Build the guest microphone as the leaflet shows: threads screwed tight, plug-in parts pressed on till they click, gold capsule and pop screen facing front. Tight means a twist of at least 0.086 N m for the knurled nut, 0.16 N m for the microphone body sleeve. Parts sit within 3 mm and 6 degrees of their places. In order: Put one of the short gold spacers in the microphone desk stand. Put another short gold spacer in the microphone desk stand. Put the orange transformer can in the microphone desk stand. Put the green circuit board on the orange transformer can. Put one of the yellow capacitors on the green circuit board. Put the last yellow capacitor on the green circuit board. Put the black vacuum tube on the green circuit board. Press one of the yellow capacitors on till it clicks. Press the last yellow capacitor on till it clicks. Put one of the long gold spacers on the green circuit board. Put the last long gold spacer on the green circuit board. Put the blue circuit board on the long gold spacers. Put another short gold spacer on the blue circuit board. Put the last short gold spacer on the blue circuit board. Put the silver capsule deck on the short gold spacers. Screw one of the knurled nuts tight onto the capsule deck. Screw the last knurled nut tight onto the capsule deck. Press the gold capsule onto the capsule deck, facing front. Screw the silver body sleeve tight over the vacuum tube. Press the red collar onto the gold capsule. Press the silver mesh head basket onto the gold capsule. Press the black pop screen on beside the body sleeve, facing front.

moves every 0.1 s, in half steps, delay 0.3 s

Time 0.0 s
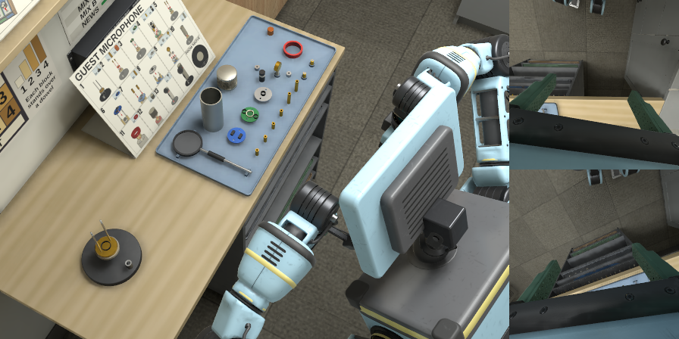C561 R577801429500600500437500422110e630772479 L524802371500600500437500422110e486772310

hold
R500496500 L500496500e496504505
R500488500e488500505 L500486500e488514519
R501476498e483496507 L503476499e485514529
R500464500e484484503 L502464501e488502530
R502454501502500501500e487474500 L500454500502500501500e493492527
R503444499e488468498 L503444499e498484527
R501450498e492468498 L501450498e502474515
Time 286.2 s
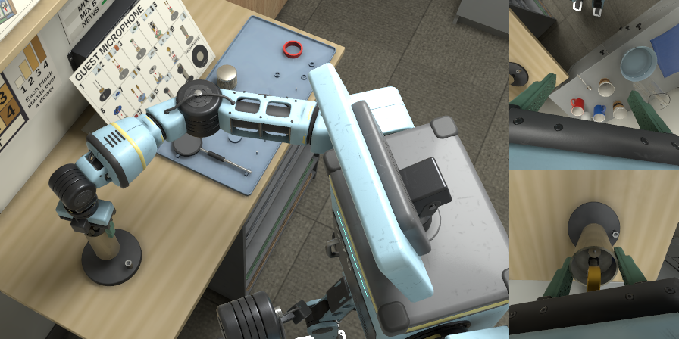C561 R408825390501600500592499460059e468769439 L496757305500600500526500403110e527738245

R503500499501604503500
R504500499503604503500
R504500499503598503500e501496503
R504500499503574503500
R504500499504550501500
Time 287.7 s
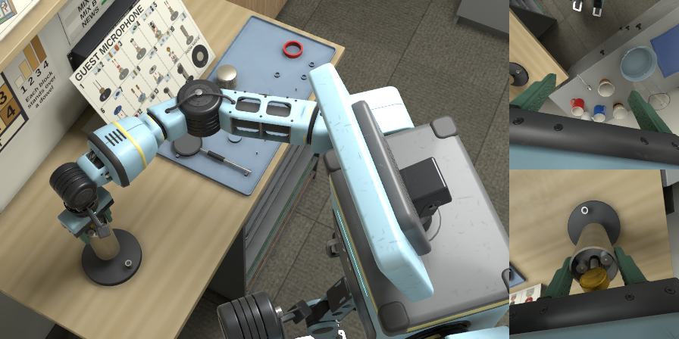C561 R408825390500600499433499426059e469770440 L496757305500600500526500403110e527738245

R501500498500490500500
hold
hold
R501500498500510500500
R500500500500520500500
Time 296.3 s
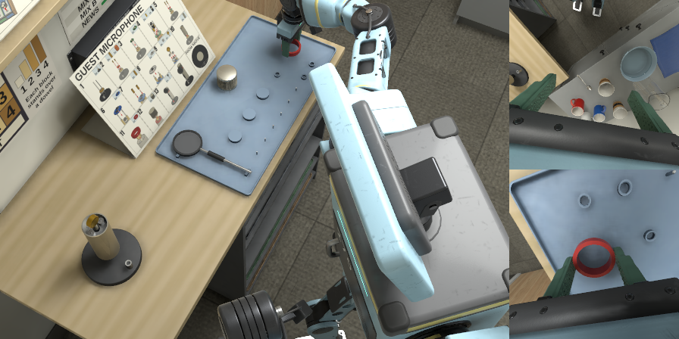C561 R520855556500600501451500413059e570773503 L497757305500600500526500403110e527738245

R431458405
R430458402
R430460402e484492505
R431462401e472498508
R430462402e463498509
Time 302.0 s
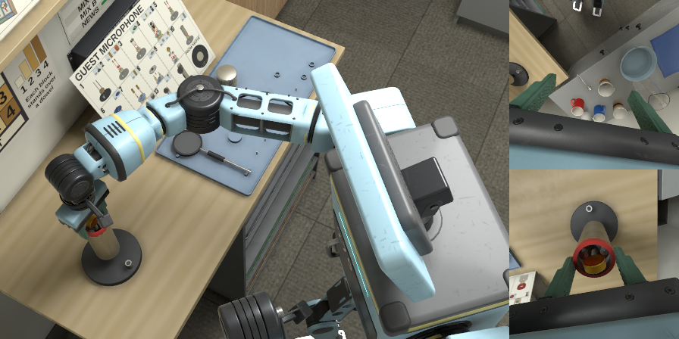C561 R408816390500600499451499413059e469765439 L497757305500600500526500403110e527738245

R499520502
R499512502
R500504500
R500498500
R500496500
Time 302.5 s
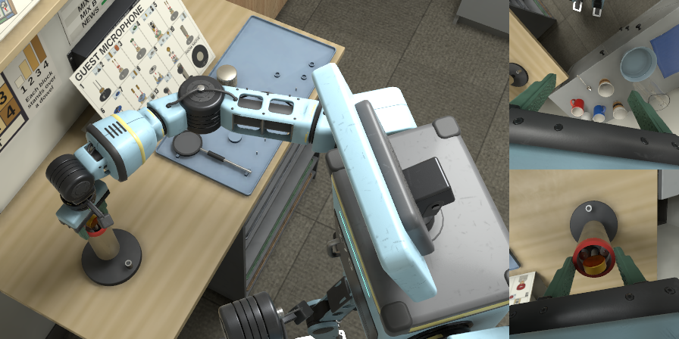C561 R408816390499600499451499413059e469766439 L497757304501600500526500403110e527738245

hold
hold
hold
hold
R500500500500500500500
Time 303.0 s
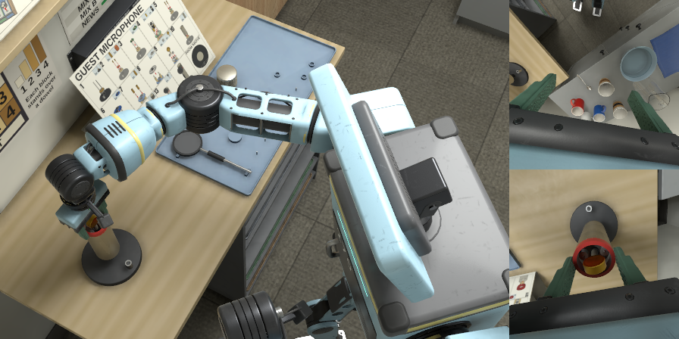C561 R408816390500600499451499413059e469766440 L497757305500600500526500403110e527738245

hold
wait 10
R500500500500500500513
hold
hold
hold
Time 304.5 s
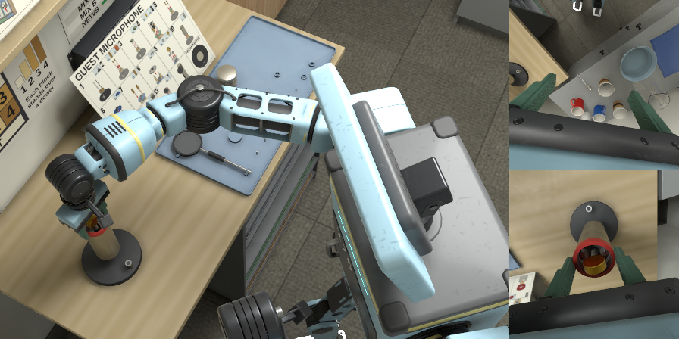C561 R408816390499600499451499413065e469766440 L497757305500600500526500403110e527738245

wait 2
R500480500
R500458500501498498500
R500442500
R505442506
R525454533
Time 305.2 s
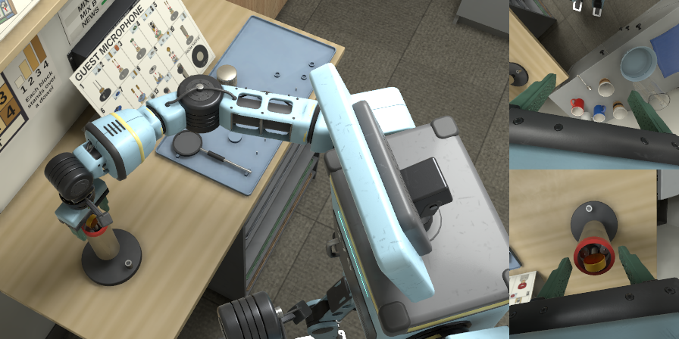C561 R408812390500600499451499413072e469764439 L496757305500600500526500403110e527738245

R549472566
R563494591e542502614
R573512601e554508620
R577522602e562514616
R578528600e569518608
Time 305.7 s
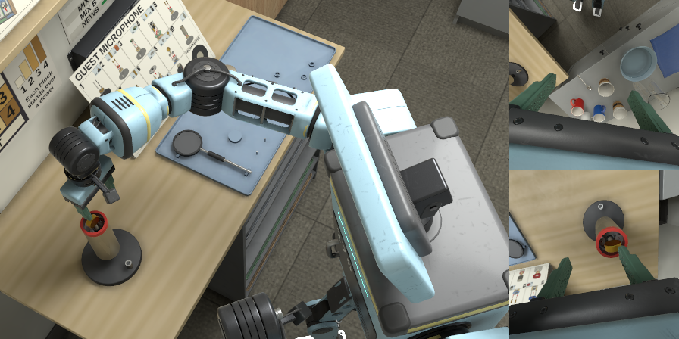C561 R417802402500600500452500413072e474761454 L496757305500600500526500403110e527738245

R575530601e578516600
R574528603501500498508
R574530605
R568530603
R563530606
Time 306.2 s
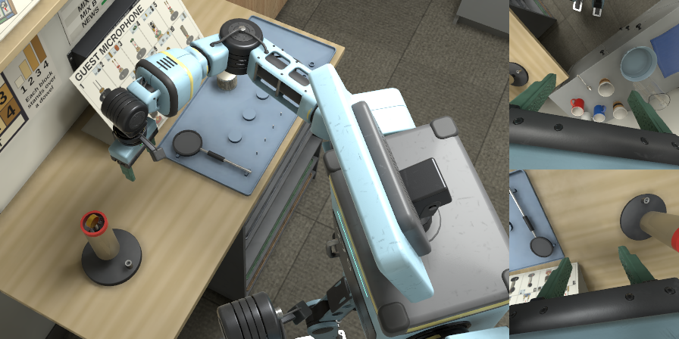C561 R437809430500600500452500413080e493764483 L496757305500600500526500403110e527738245

R560530609
R557530612
R553528611
R548528614
R546530615
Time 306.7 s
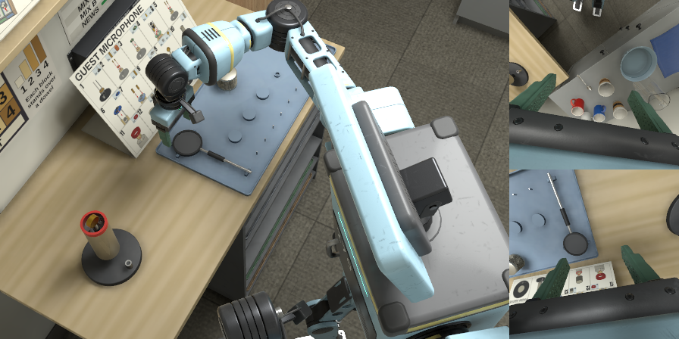C561 R453817460500600500452500412080e520766500 L497757305500600500526500403110e527738245

R541530618
R537530616e560502509
R534530618e551504505
R532532617500500500500e537502503
R532536617
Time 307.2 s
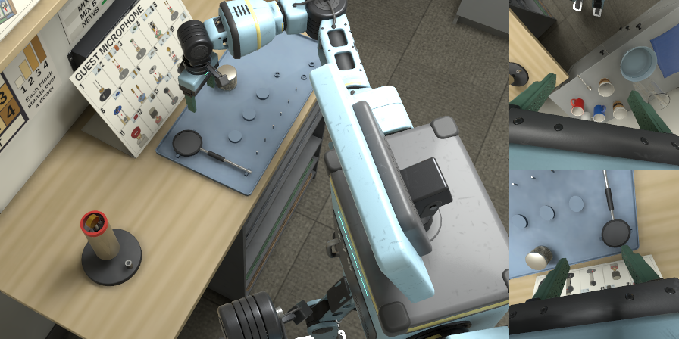C561 R464825491500600500452500412080e541765505 L497757305500600500526500403110e526738245

R531542615
R527544601
R524546585
R514544555
R507538530
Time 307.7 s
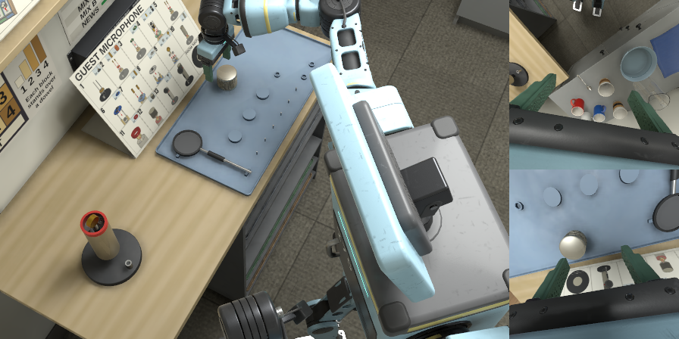C561 R472835522500600500452500413080e546765505 L497757305500600500526500403110e527738245

R501522511
hold
hold
hold
hold
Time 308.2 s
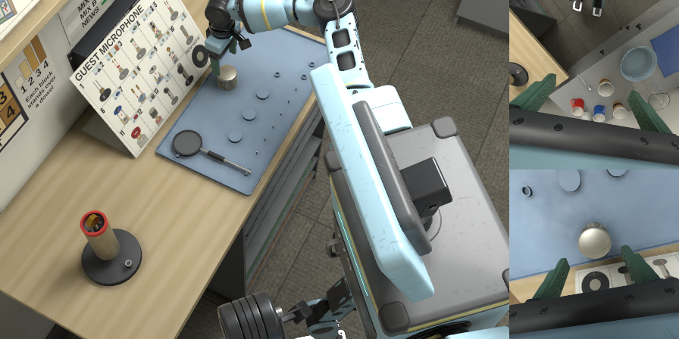C561 R474843530500600500452500412080e544766505 L497757305500600500526500403110e527738245

R503518497
R504538495
R504546495
R501546498
R500544500
R500542500
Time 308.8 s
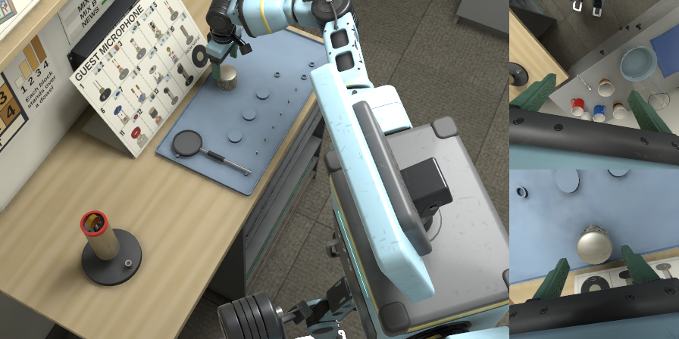C561 R475850529500600500451500413080e543766505 L497757305500600500526500403110e527738245

R500532500
R500522500
R500512500
hold
hold
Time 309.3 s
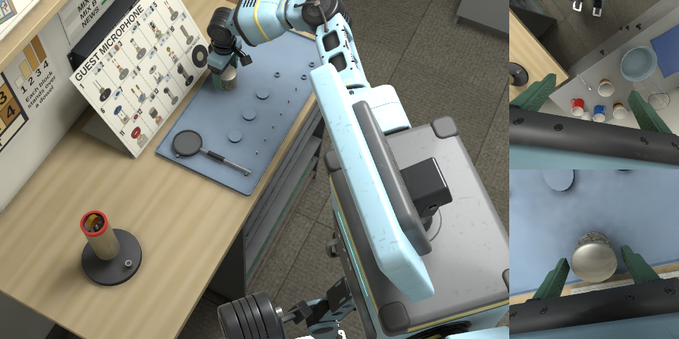C561 R475859529500600500451500413080e538768505 L497757305500600500526500403110e527738245

R500498500500500500460
R500500500500500500460
R500500500500500500460
R500500500500500500460
R500500500500500500490
R500500500500500500490
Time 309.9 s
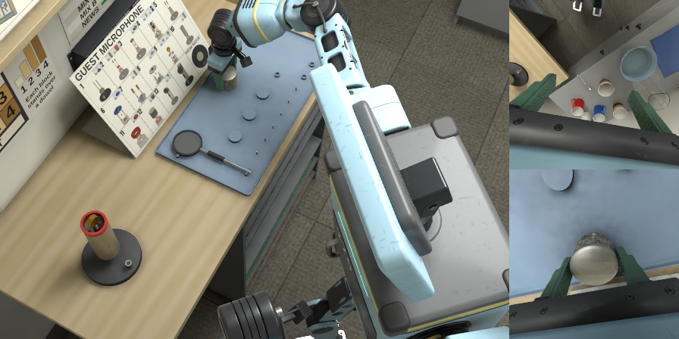C561 R475860529500600500451500413058e538768505 L497757305500600500526500403110e527738245

R500500500500500500490
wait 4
R500488500
R497472495
R488444477e524500503
R478422455
R466418428
R457428411
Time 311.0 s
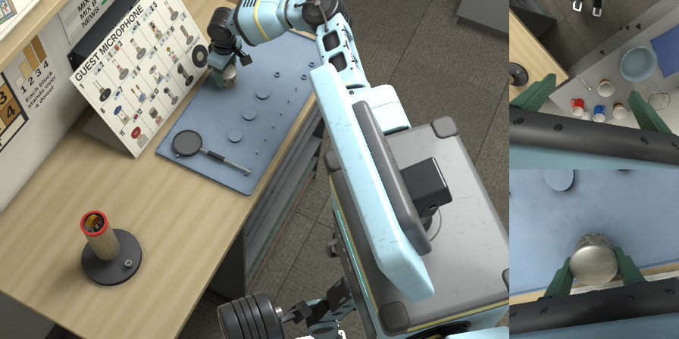C561 R474856528500600500451500413058e541767505 L496757305500600500526500403110e527738245

R448434400
R445440395
R446446393
R446450393
R444452390
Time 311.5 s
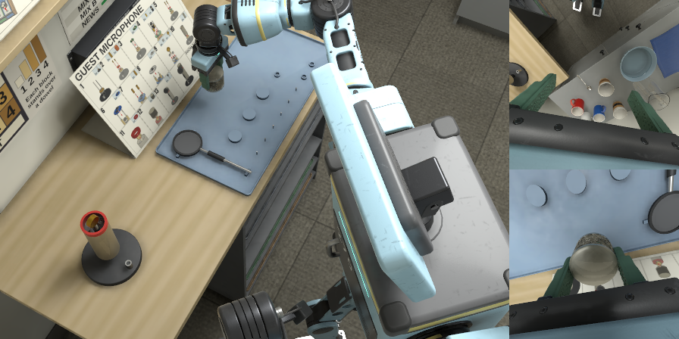C561 R464835506500600500451500413058e539766505 L496757305500600500526500403110e527738245

R444454390
R445456388
R444458390
R444460390
R445460388e412488453
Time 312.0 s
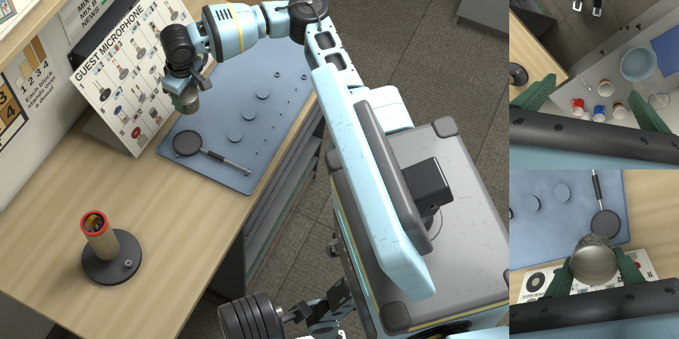C561 R449822477500600500451500413058e521767500 L497757305500600500526500403110e527738245

R445460388
R444460390
R445464388
R443462388
R443464388
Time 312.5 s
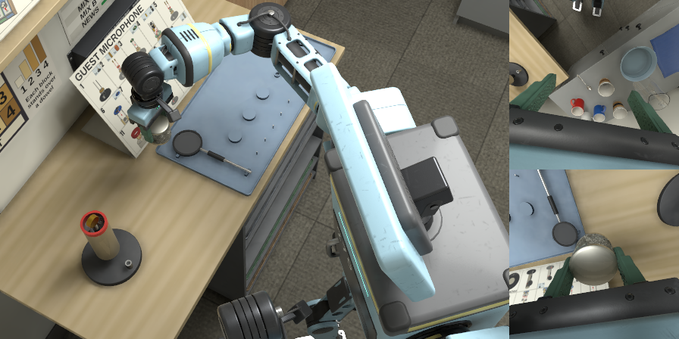C561 R435811446501600500451500413058e497764487 L497757305500600500526500403110e527738245

R445466388e431476407
R444468386e436472398
R445470388
R449480396
R454488408
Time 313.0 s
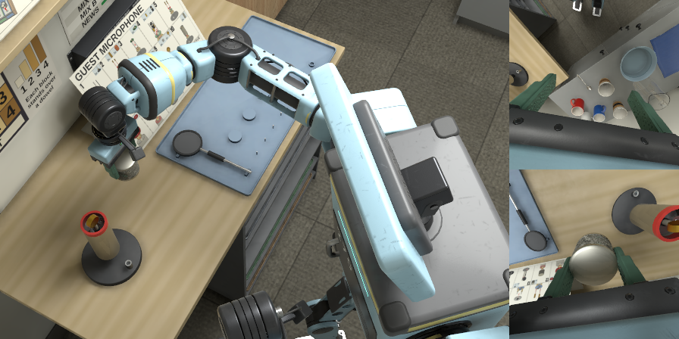C561 R421801416501600500452500413058e477759462 L496757305500600500526500403110e527738245

R467502433
R479514460
R488512484
hold
R499500502
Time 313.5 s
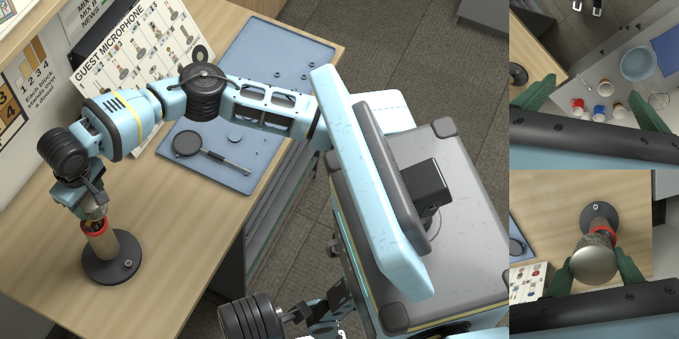C561 R409798391501600500452501413058e469757438 L496757304500600500526500403110e527738245

hold
R500504500
R497512501
R496524505
R497530503
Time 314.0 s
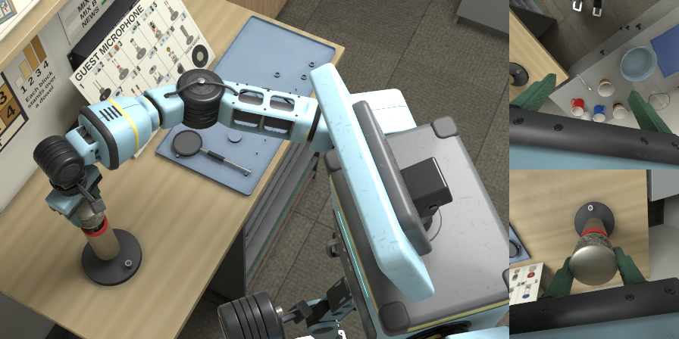C561 R408800390501600500452500412058e469757437 L497757305500600500526500403110e527738245

R499528502
R500516500
hold
hold
hold
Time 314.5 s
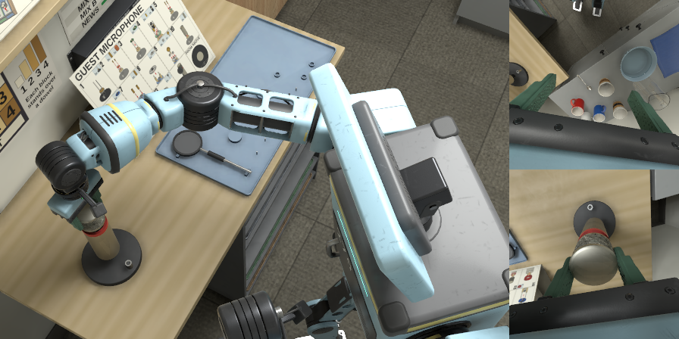C561 R408806391501600500452500413058e469761438 L496757305500600500526500403110e527738245

hold
R501504498
R503508499
R502510501
R499508502
hold
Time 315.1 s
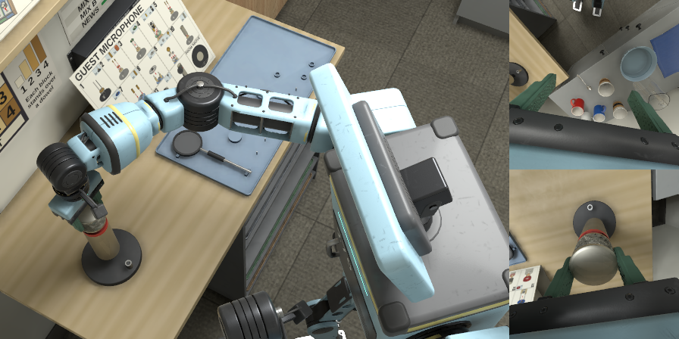C561 R408807390501600500452500412058e468761438 L497757305500600500526500403110e527738245

R500504500502500501500
hold
hold
R500502500
R500500500
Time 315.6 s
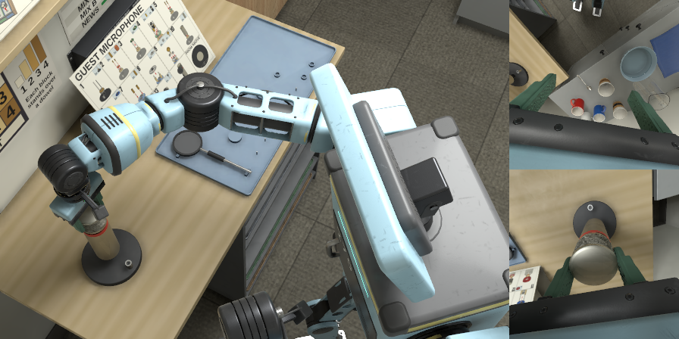C561 R408807390501600500452500412058e468761438 L497757305500600500526500403110e527738245

hold
R497500501
R497502501
R500504500
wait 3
R500502500
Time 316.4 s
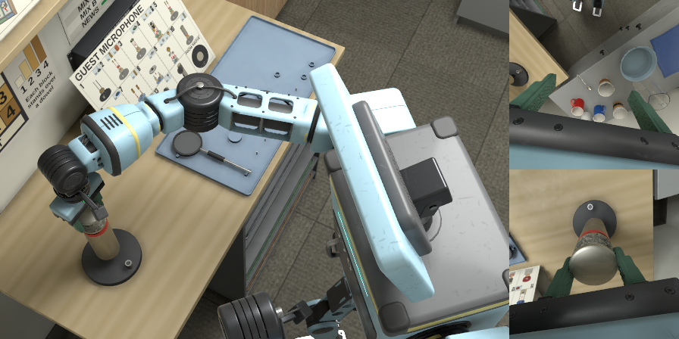C561 R408808390500600500452501412058e468762438 L497757305500600500526500403110e527738245

R500506500
R500510500
R500514500
R500520500
R500528500e499506502
hold
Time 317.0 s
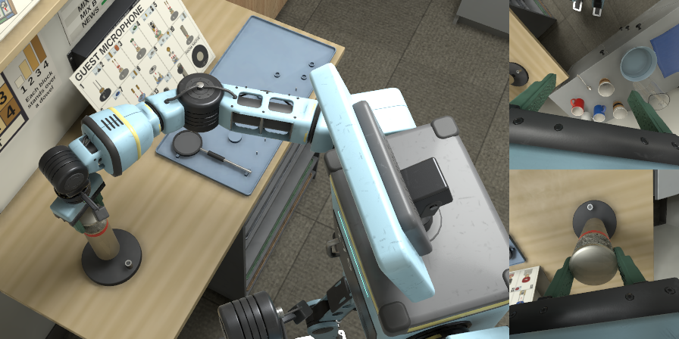C561 R408809390500600500452500412058e469762438 L497757305500600500526500403110e527738245

hold
R500518500
R500510500
R500504500
R500498500
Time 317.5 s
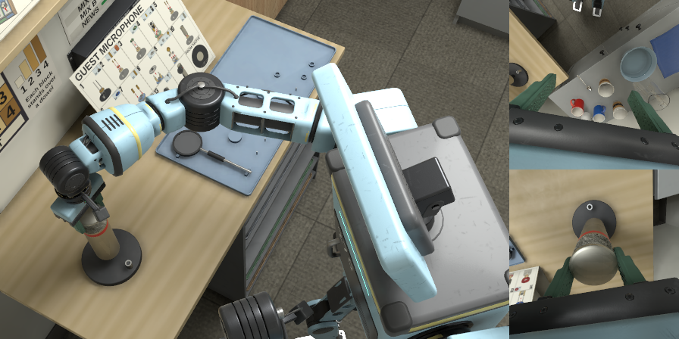C561 R408809390500600500452500413058e469761438 L497757305501600500526500403110e527738245

hold
hold
hold
hold
R500498500500500500514
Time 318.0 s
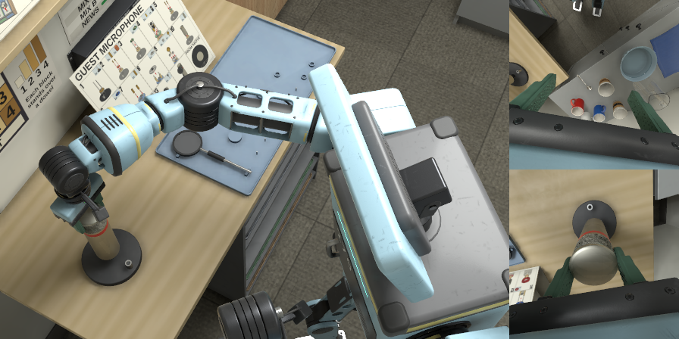C561 R408809390500600500452500413058e468762438 L497757305500600500526500403110e527738245

hold
hold
hold
hold
hold
hold
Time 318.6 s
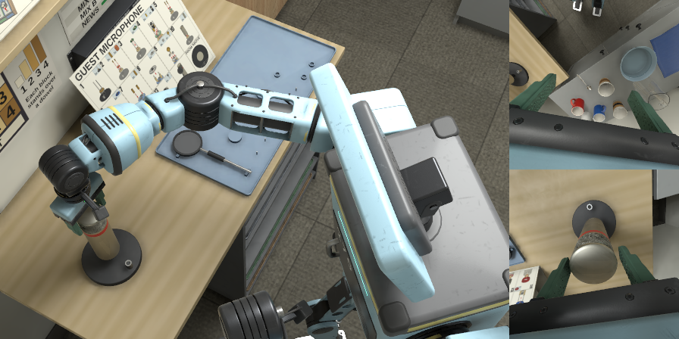C561 R408808390500600500452500413072e469761438 L497757305500600500526500403110e527738245

R500484500
R500466500
R501452498
R505450504499500497500
R530458531496500492500
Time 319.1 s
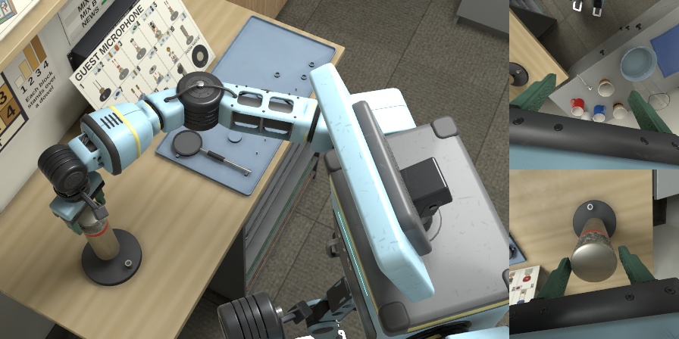C561 R408805391500600500452500413072e469760438 L497757305500600500526500403110e527738245

R556470562492498485500
R577490583488498479500e534506605
R588506593486498477464e546516615
R593518597487500475500e553524611
R593524597487500475500e560528603
